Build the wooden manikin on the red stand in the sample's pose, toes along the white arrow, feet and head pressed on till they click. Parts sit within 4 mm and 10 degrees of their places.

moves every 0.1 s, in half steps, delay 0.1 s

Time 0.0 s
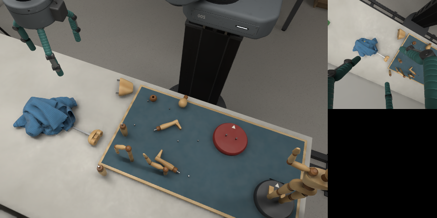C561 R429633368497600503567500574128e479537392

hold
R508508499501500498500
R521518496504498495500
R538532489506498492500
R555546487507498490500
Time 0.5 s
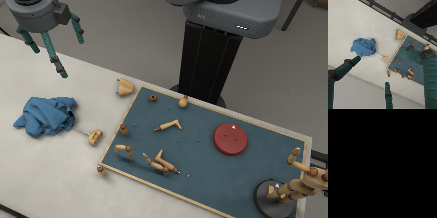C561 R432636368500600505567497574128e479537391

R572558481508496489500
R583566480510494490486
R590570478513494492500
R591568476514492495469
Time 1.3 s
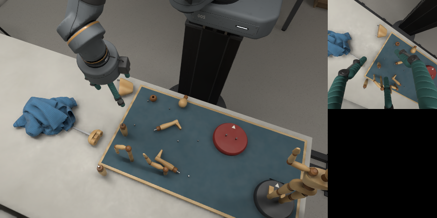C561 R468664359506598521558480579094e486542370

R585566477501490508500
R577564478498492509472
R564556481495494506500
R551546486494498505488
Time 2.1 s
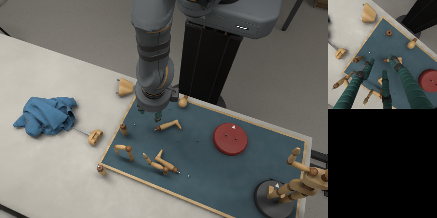C561 R494686352495598519553487584050e500555345

R518522496494502501500
R516520495
R518522496497502500500
R519524494494504501500
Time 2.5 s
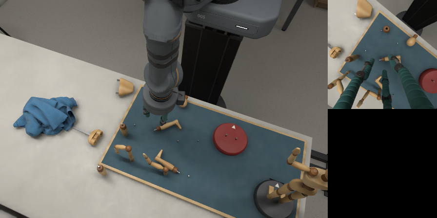C561 R498691351494598516554490584050e503559344

R518526496494504501500
R517530498494504501500
R515536496494506501500
R514538498496508499500
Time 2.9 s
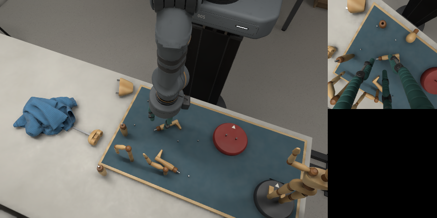C561 R502698351493599513556494582050e507565346

R507536500497508498500
R502530501
R499522502
R499514502
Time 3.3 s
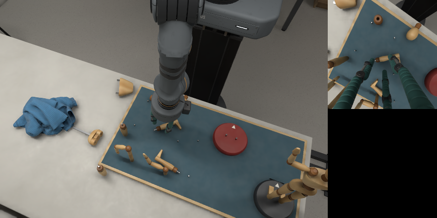C561 R504705351494599511560494580051e508572347

R500508500
R500502500
hold
hold
R499502502
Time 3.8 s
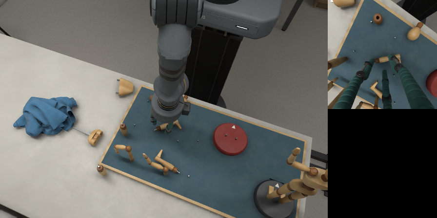C561 R503706351494599511560495580050e508574348

R495510506498500499500
R493520510
R493526510
R496526505
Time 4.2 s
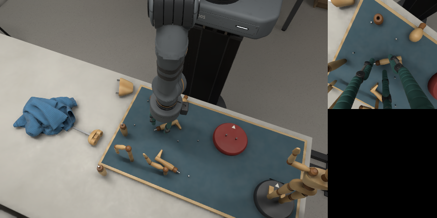C561 R502709353495599511560495580050e506576349

R500520500
R500512500
hold
hold
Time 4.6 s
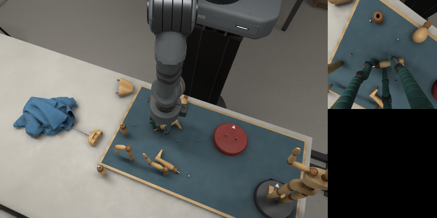C561 R502713353495599511560495580050e506581350

hold
R500500500500500500460
R500502500500500500460
R500502500500500500460
R500500500500502500460
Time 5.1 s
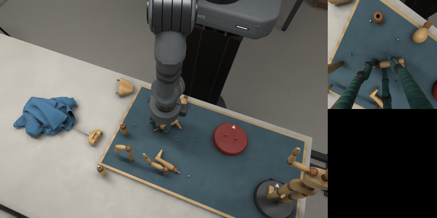C561 R502713353495599511560495580045e506581350

R500500500500502500462
R500500500500500500500
hold
hold
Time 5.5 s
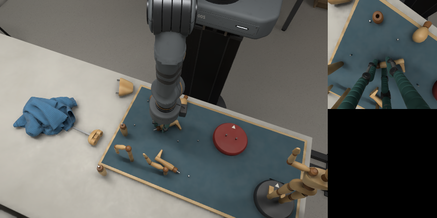C561 R502713353495599511560495579029e506581350

hold
hold
hold
R500490500
R503478500500498497500
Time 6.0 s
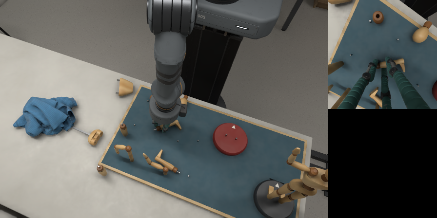C561 R502713353495599511560495580029e506581350

R507464498497488490500
R515454496493474482500
R529450495486460472500
R544450491481450466500
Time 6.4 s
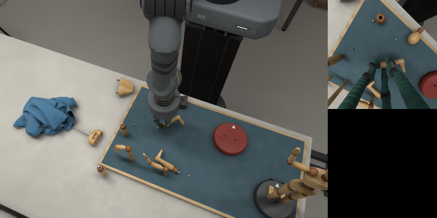C561 R505705352503600506548493587029e503573351

R553454490475446464500
R558460486472446464500
R560464487468448466500
R564466485464448468500
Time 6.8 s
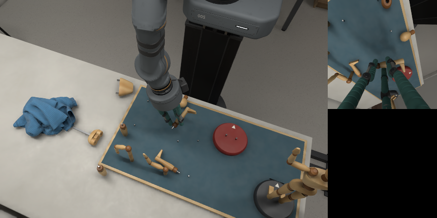C561 R516695350529596494510504599029e496566358

R564470485457450470500
R564472485455452471500
R565472484452454474500
R565476484448456476500
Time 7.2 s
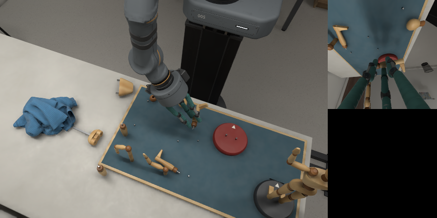C561 R530688347553583481477535591029e492568366

R566480485445458476500
R564480485443462479500
R562482484440466480500
R564486485437470480500
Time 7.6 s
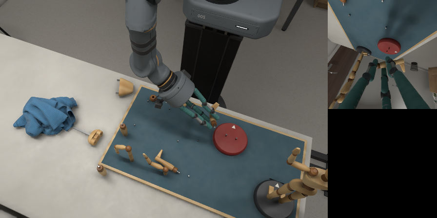C561 R544684343573562471463571559029e491577369

R561490486436474485500
R560494487434478485500
R557498488432482487500
R554504488432486487500
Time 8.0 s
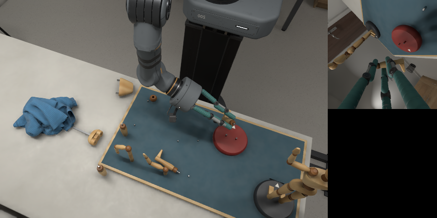C561 R558681340586536463466593512029e494593370

R547512491436490489500
R539520492440494490500
R526526495452498491500
R514530498466500495500
